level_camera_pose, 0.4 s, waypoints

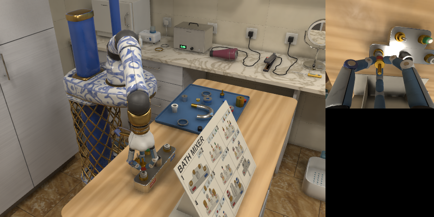R -80 707 796, 1 100 1, 80 -1 60, 19, tips 0 -18 146, 15 9 146, -15 8 146. Base. Camera 810, -1 52 86, 100 2 0
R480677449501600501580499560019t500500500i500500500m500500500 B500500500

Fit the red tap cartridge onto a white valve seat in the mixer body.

R480678448501600501580499560004t500508497i490494495m510494495
